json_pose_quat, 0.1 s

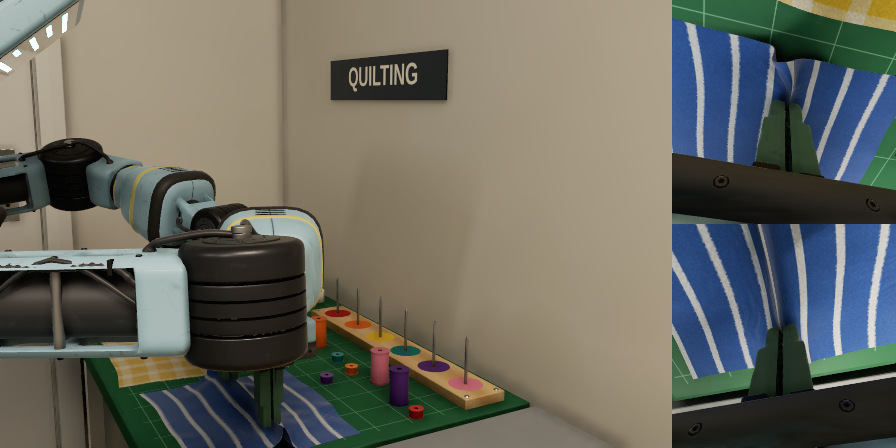R 503 -226 32, 0 0 -100, 99 -14 0, 2. L 531 -67 32, 0 0 -100, 99 -16 0, 2. Base. Camera 70 -943 418, 59 79 -17, 80 -60 0
{"right": {"position": [0.503, -0.226, 0.032], "rotation": [0.002, 0.756, 0.654, -0.001], "gripper": 0.002}, "left": {"position": [0.531, -0.067, 0.032], "rotation": [0.002, 0.762, 0.648, -0.001], "gripper": 0.002}, "base": [0.000, 0.000, 0.000]}

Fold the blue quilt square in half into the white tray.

{"right": {"position": [0.503, -0.226, 0.051], "gripper": 0.000}, "left": {"position": [0.531, -0.067, 0.051], "gripper": 0.000}}
